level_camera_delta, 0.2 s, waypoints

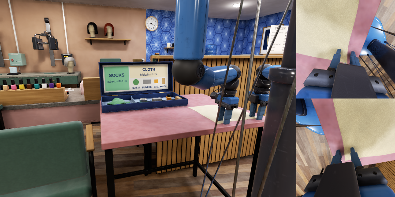R 548 296 805, -1 100 5, -28 -5 96, 31. L 359 296 750, -1 100 5, 29 5 -96, 32. Base. Camera 309, 0 25 97, 100 0 0

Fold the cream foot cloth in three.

R499502502500499500469 L499503502500500500468 B500500500
